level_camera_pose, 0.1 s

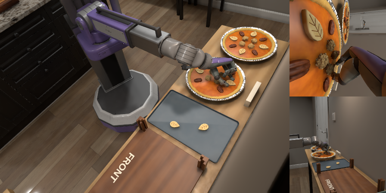R 245 659 518, 48 68 -55, 75 0 66, 9, tips 14 25 122, 16 65 123, 7 35 82, -8 30 73, -18 32 66. Base. Camera 1543, -14 80 58, 99 17 0
R561665380548568445575500566009t500500500i500500500m500500500r500500500l500500500 B500500500

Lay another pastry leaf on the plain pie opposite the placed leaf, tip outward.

R561664380548569445575500566011t500498500i500502500m500500501r500500501l501500500
